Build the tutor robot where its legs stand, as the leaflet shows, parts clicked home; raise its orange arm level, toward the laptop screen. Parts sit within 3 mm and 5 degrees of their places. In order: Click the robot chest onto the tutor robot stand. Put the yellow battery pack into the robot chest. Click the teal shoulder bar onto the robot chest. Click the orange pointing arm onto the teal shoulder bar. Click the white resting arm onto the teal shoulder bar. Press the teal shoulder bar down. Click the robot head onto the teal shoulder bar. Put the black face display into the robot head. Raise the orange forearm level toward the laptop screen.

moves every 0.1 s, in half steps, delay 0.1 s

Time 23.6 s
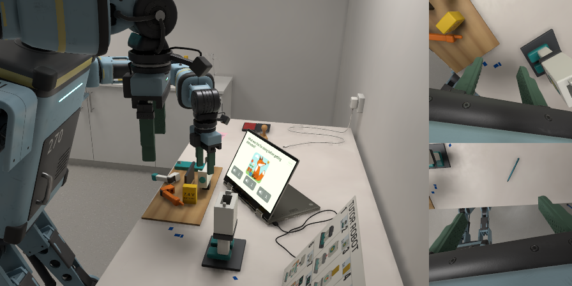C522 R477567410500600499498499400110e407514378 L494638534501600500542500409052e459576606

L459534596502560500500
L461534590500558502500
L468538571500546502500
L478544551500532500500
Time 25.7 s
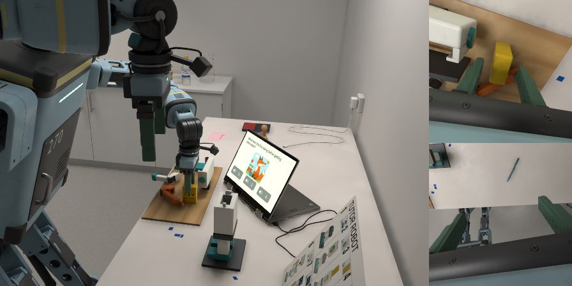C522 R477567410500600499498499400110e407514378 L482669559500600500487500401037e445587620

L500500500500500500470
hold
hold
L500496500
L500480500
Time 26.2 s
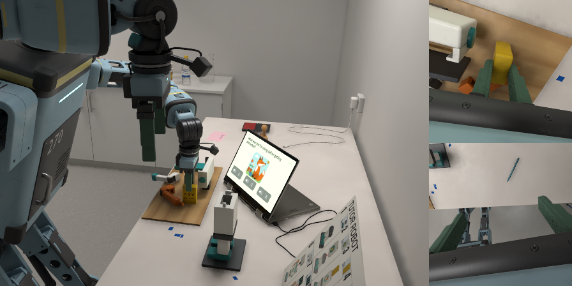C522 R477567410500600499498499400110e407514378 L482669559500600500487500401024e445587620

L502460498500498500500
L506440491500494500500
L510424478500486500500e513466494
L522424449500468500500e534468472
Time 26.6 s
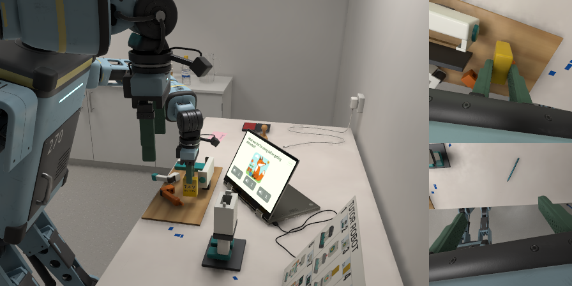C522 R477567410500600499498499400110e407514378 L483657557500600500493500400024e446582621

L533432423500452502500e551478447
L539438410500444502500e560484428
L542440406500442500500e557484423
L542442406500440500500e554482419
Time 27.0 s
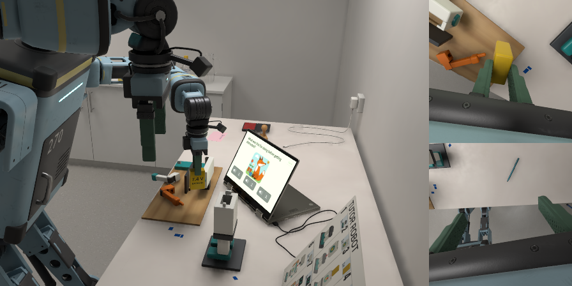C522 R477567410500600499498499400110e407514378 L490645541499600500527500404024e454579611

L542440406500440500500e549478416
L540444408500442500500e543478412
L540442406500442500500e536476407
L542442406500440500500e530474404
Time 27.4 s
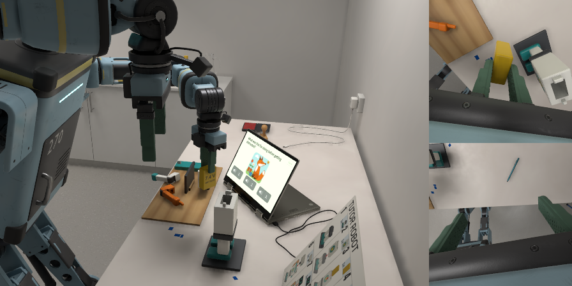C522 R477567410500600499498499400110e407514378 L499632521499600500566500425024e465574593

L540444408500440500500e525472401
L537446411500442500500e517472399
L538448416500446498500e509472400
L532476429500456498500e504486413
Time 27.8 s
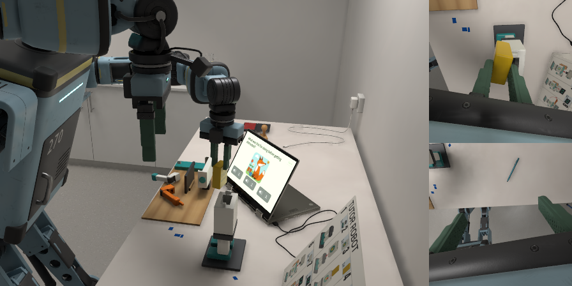C522 R477566410500600499498499400110e407514378 L508619501499600500592500461024e471568571

L522508447500466500500
L513524472500480500500
L506524491
L500518500
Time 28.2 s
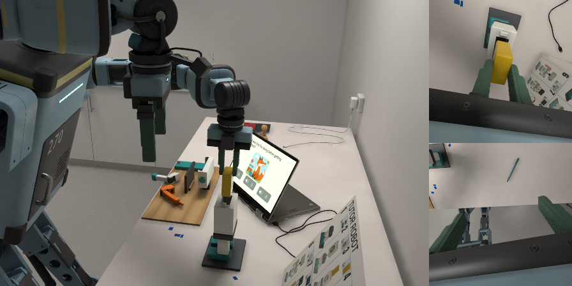C522 R477567410500600499498499400110e407514378 L513621491499600500598500482024e471569556

hold
L500500500
hold
L500500500
L498504500500500498500
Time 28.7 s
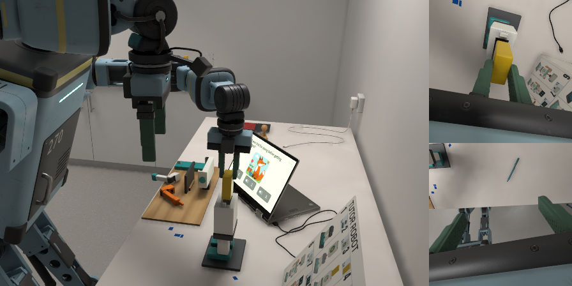C522 R477567410500600499498499400110e407514378 L512622491500600500598500481024e471569556

L496508499
L496510499500500498500
L498510500
L500510500
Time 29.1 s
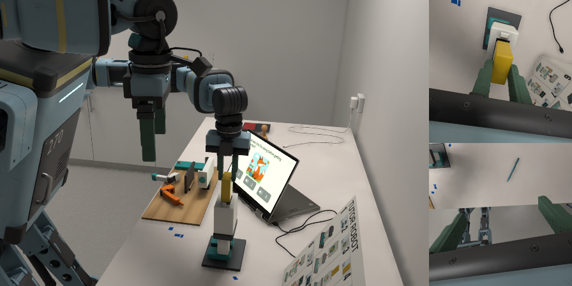C522 R477567410500600499498499400110e407514378 L512624491501600500598499481024e471570556

L500510502
L500510500
L500510500
L500510500
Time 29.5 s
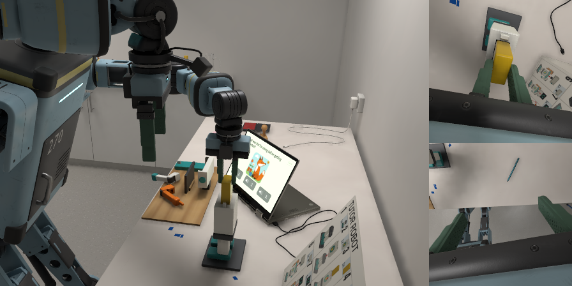C522 R477567410500600499498499400110e407514378 L512626491501600500598499481024e471571556

hold
hold
hold
L500512500
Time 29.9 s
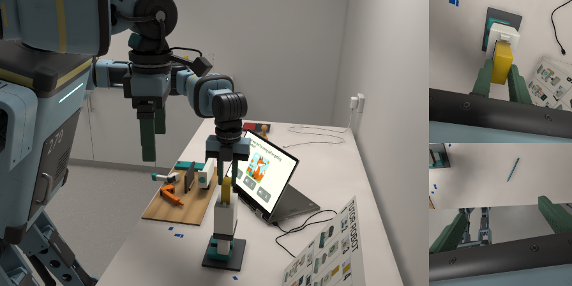C522 R477567410500600499498499400110e407514378 L512628491501600500598499481024e471572557

L500528500
L500538500
L500536500
L500530500
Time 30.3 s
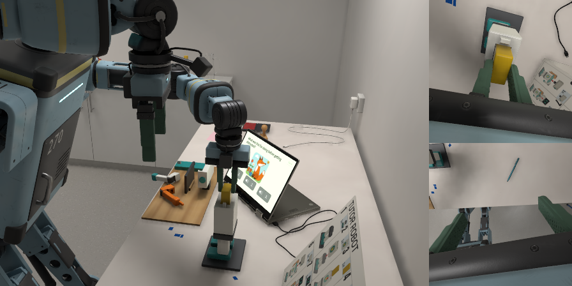C522 R477567410500600499498499400110e407514378 L512634491501600500598499481024e471575556

L500524500
L500518502e500502498
L500514500
hold
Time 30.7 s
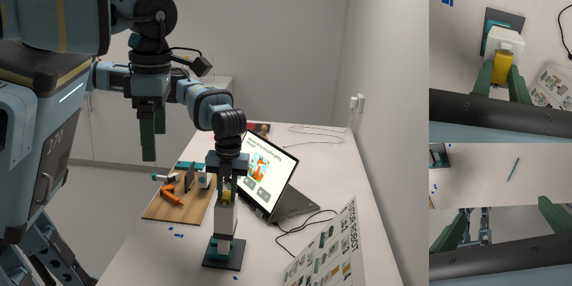C522 R477567410500600499498499400110e407514378 L512639491501600500598499481024e471578556

L500504500502500500513
hold
hold
hold
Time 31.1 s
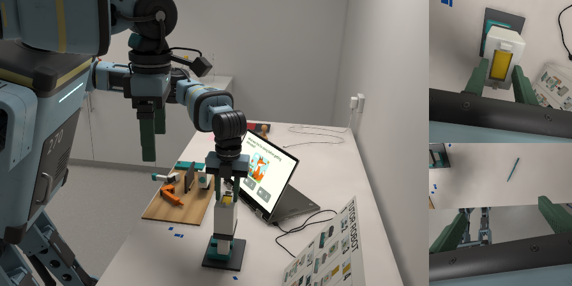C522 R477567410500600499498499400110e407514378 L512639491501600501598499481037e471578555

L500496500
L500480500
L499464506498498500500
L490466529498490500500
L483478558500480500500
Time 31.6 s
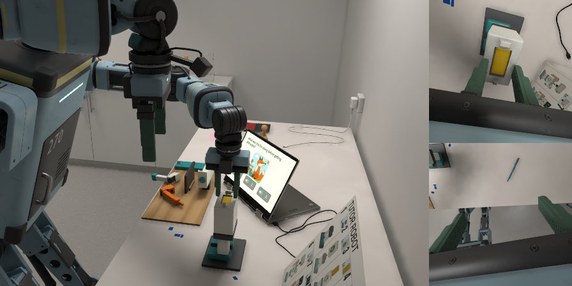C522 R477567410500600499498499400110e407514378 L512634492501600500598499483037e471575560

L478498585500472500500
L474516605500466500500e490500606
L471526612500464502500e479504612
L469524612500462502500e471506609
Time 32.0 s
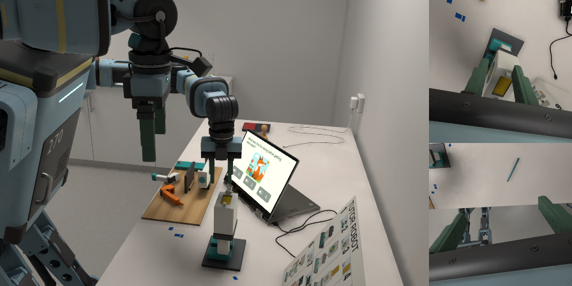C522 R477567410500600499498499400110e407514378 L507635509502600500600498502037e470575576

L467526612502462500500
L467526612502464500510
L468524614500464502500
L468526614500462502518
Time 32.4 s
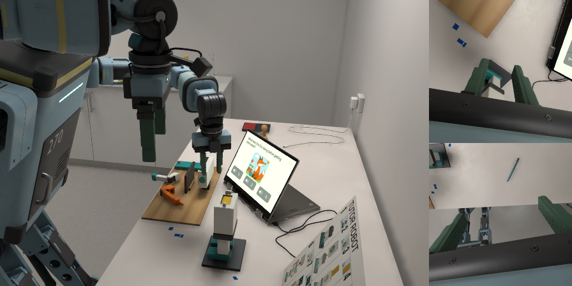C522 R477567410500600499498499400110e407514378 L500640533502600500595498530041e462577599

L469524612500462500500e439500584
L469524612502462500512
L469524612502464502500
L468526614500464502508
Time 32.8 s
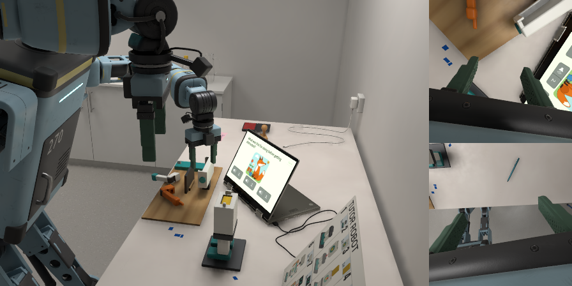C522 R477567410500600499498499400110e407514378 L492646561501600500581499559071e444578623

L468524614500464500500
L466524614500462500500
L468524614502462500500e424492547
L469524612502464500500e427488539
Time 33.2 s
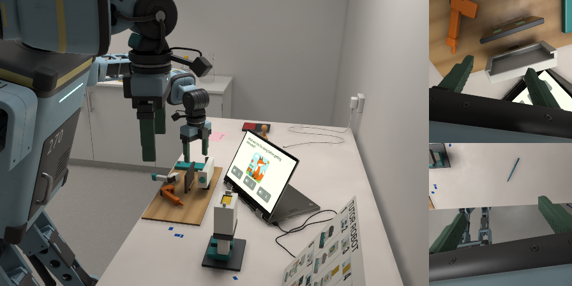C522 R477567410500600499498499400110e407514378 L486651583501600500564500577079e430579633

L469524612500464500500
L466526614500462500500
L467524610502464500500
L470524604502466500500
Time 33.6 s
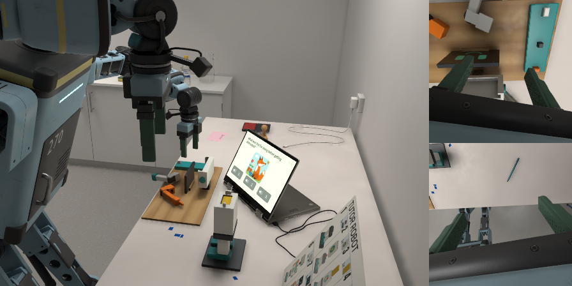C522 R477567410500600499498499400110e407514378 L478657610500600500536500593079e411577642

L476530585500472500500
L482536562500480500500
L490536533502490500500
L498530512
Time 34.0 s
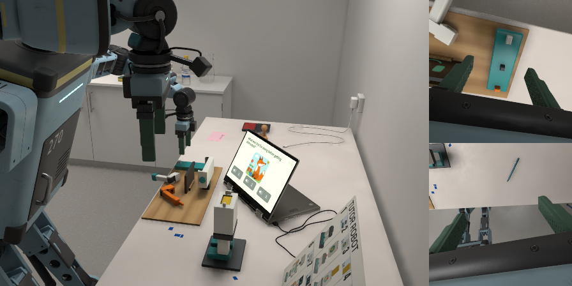C522 R477567410500600499498499400110e407514378 L474663626500600500519500598079e406577643

L500516502500500500500
hold
hold
hold
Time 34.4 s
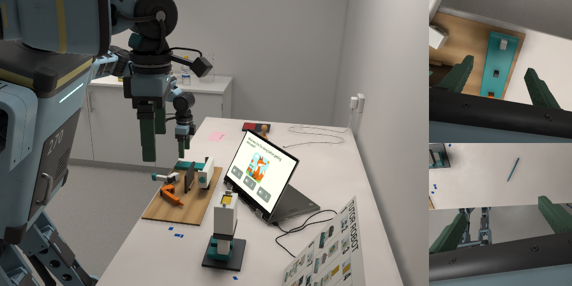C522 R477567410500600499498499400110e407514378 L473667627500600500518500598079e406578643

L513512498
L525526495
L536538493
L540544491500498500500
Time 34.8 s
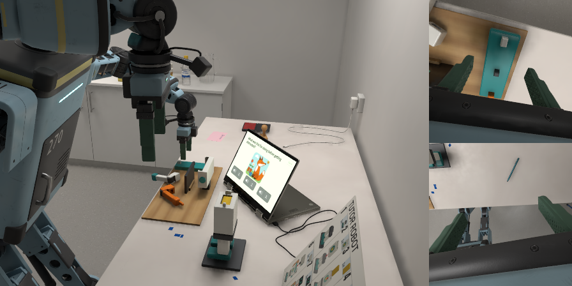C522 R477567410500600499498499400110e407514378 L476670627500600500518500598079e410579642

L532546494e546518480
L519546495500500500500
L511536498
L500528500
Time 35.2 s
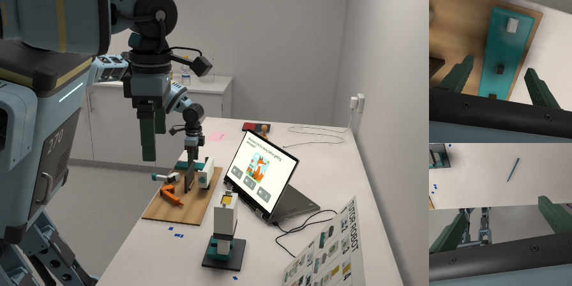C522 R477566410500600499498499400110e407514378 L483679626500600500517500598079e419583638

L500512502
L500504500500500500460
L500500498500500500460
L500500498500500500460
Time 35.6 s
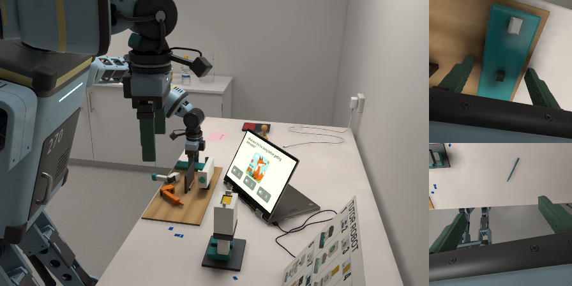C522 R477567410500600499498499400110e407514378 L483683626500600500517500598077e421585637

L500500500500500500460
L500500500500500500490
L500500500500500500490
L500496500500500500490
L500480500
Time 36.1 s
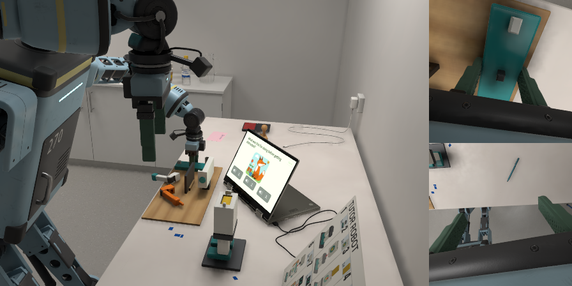C522 R477567410500600499498499400110e407514378 L483683625499600500517500598053e421585637

L502460500
L502436500
L501418496500498500500
L506406481500492500500
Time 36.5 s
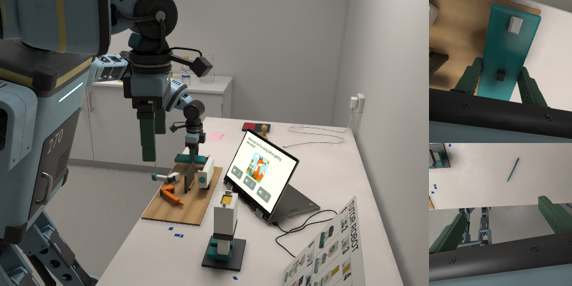C522 R477567410500600499498499400110e407514378 L483670625500600500517500599053e416580640

L510404459500486500500
L517418432500478500500
L521440408500470500500e532486490
L526460393500466500500
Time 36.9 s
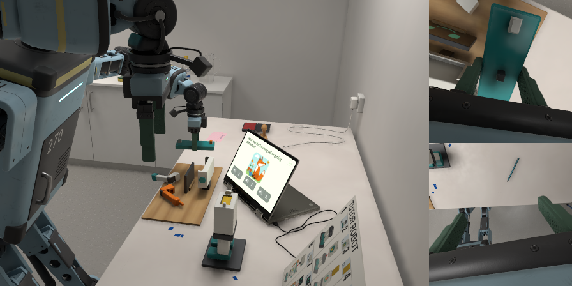C522 R477567410500600499498499400110e407514378 L486654614501600500504500600053e415577640

L525472389498464500500
L526478387498462500500
L526480387500462502500
L526480385500462500500e572496455
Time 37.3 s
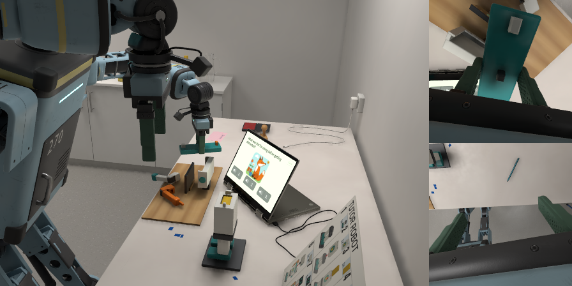C522 R477566410500600499498499400110e407514378 L492647587500600500473500596053e432577632

L526480385498462500500
L526478387498462500500
L524480386500462500500
L524478386500462500500
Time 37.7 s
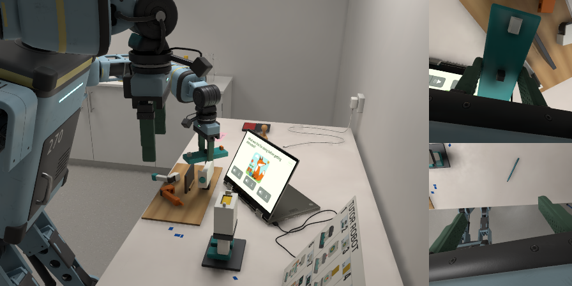C522 R477567410500600499498499400110e407514378 L497643562500600500447500585053e447577620

L524478386500464500500e566494423
L526480387498464500500e560492418
L526480387500462500500e555494413
L524478386500462498500e550496408
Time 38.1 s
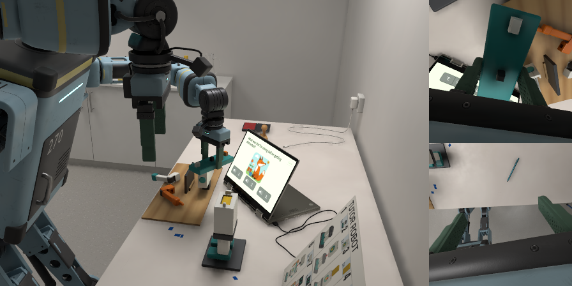C522 R477567410500600499498499400110e407514378 L502639541500600500428500569053e458576607

L524478386500462498500e543496404
L526478387498462500500e537494399
L523478388498464500500e530492396
L523480390500464500500e522492392
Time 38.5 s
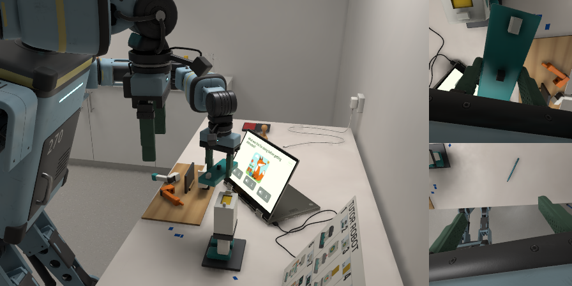C522 R477567410500600499498499400110e407514378 L507634516499600500411500546053e468575585

L522478396500466498500
L517490412500470498500
L515498432500476498500
L509512461500486500500
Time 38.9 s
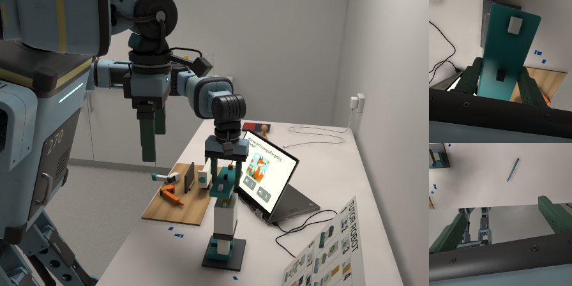C522 R477567410500600499498499400110e407514378 L512631495500600500403500523053e471574562

L505520485
L503516496
hold
hold
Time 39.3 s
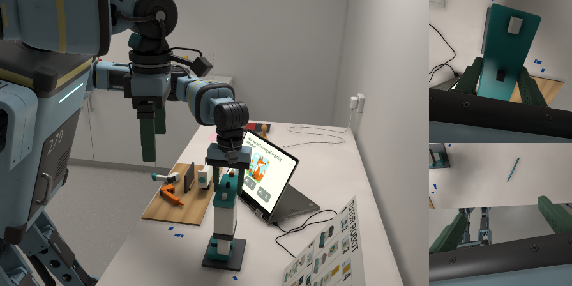C522 R477567410500600499498499400110e407514378 L513634491500600500402500519053e471576556

hold
L498502502
L498506502
L498510500498498500500
L498512500
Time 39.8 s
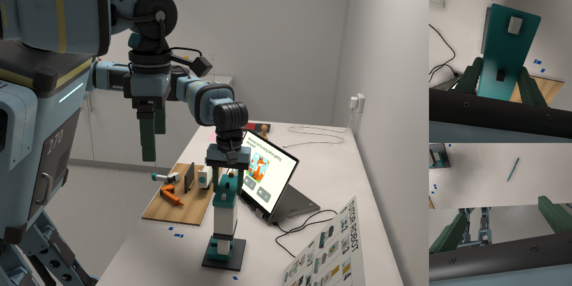C522 R477567410500600499498499400110e407514378 L512635491500600500402500519053e471577556

L500512500
L500510500
L500510500
L500510500
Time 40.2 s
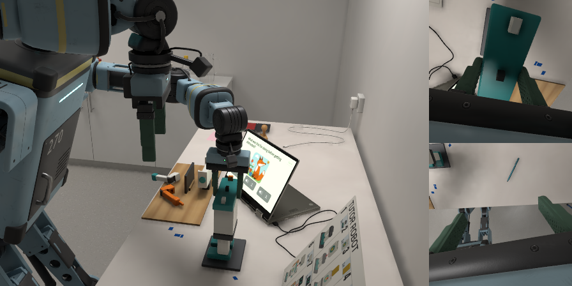C522 R477567410500600499498499400110e407514378 L512637491500600499402500518053e471578556

L502514500
L502512500
L502512500
L502516500
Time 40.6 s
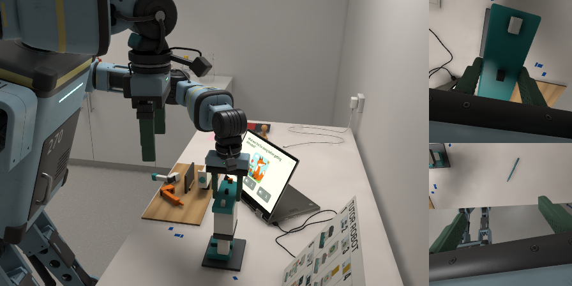C522 R476566410500600499498499400110e407514378 L512639491501600499402501518053e470579556

L502520500
L502526500
L502530500
L502532500
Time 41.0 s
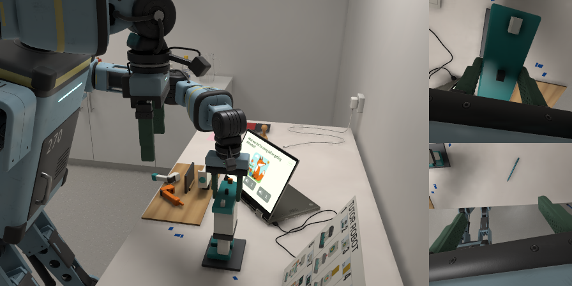C522 R476567410500600499498499400110e407514378 L512639491501600499402501518053e470580556

L502532500
hold
hold
L502522500e500502500
L502514500
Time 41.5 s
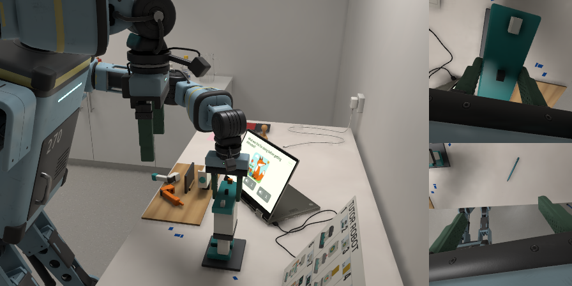C522 R476567410500600499498499400110e407514378 L512639491501600499402501518053e470580556

L502506500
L502502500502500500517
L502500500
hold
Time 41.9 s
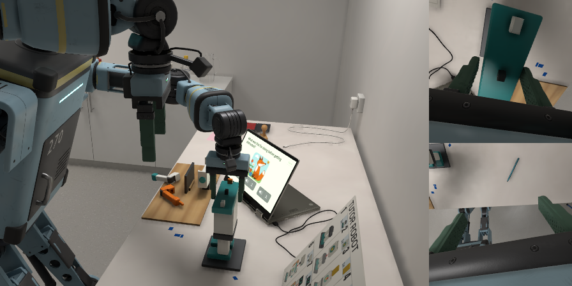C522 R477567410500600499498499400110e407514378 L512639491500600500402501518070e471579556

hold
L500496500
L500482500
L500464502498502500500
